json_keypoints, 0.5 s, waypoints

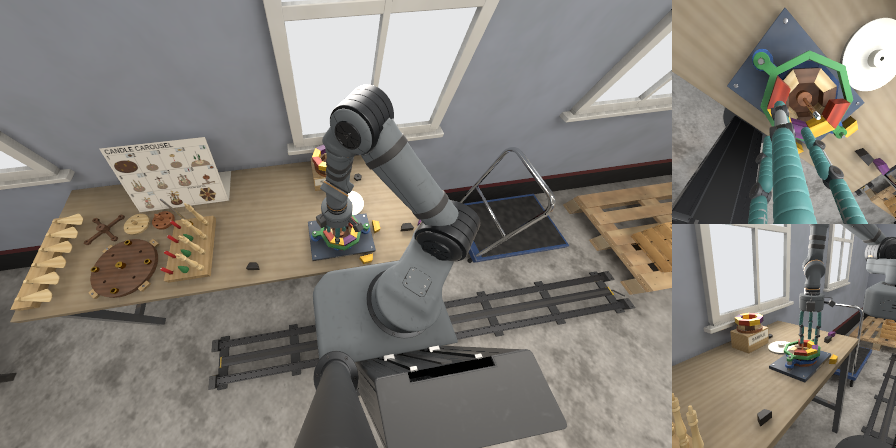R 371 98 144, 0 0 -100, 100 -9 0, 53. Base. Camera 3 159 937, 46 -7 -89, -16 -99 0
{"arm": {"points": [370.8, 97.7, 264.1, 334.2, 101.1, 144.1, 407.3, 94.5, 144.1]}, "base": [0.0, 0.0, 0.000]}

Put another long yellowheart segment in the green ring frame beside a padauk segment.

{"arm": {"points": [313.8, 3.6, 233.3, 276.6, 1.9, 113.4, 349.9, 4.8, 113.1]}}
